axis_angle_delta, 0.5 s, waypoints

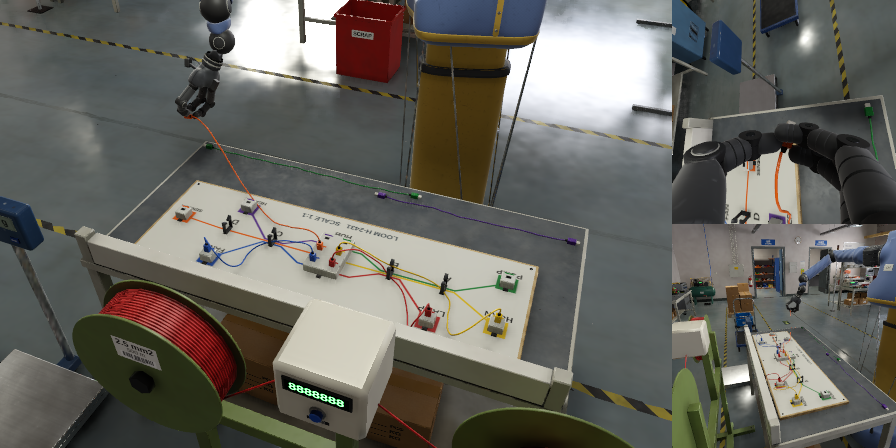R 387 -888 235, 21 -47 -86, -86 33 -39, 0, tips 0 -13 161, 15 -1 156, -15 17 162. Base. Camera 1975 -197 1184, -76 -10 -64, -13 99 0

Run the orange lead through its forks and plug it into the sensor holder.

position: 10.3 1.6 9.8; rotation: -0.15 -0.16 0.98 10.0; thumb: 0.0 1.6 -1.1; index: 0.0 -0.5 -0.3; middle: 0.0 -2.4 -1.5
base: 0.0 0.0 0.0
